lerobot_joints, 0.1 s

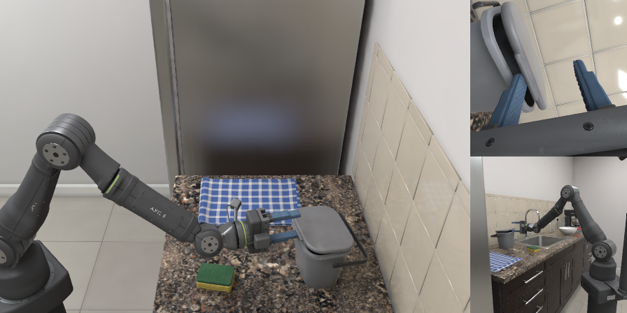R joints -36 40 85 -37 -42 119, 588 515 1105, 51 86 0, 0 0 100, 60. Camera 1105 -206 1949, -58 57 -58, 70 71 0
{"j1.pos": -35.5, "j2.pos": 40.2, "j3.pos": 85.2, "j4.pos": -36.9, "j5.pos": -41.9, "j6.pos": 119.4, "grip.pos": 55}

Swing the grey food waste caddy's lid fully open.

{"j1.pos": -35.6, "j2.pos": 39.8, "j3.pos": 85.1, "j4.pos": -37.2, "j5.pos": -41.4, "j6.pos": 119.9, "grip.pos": 55}
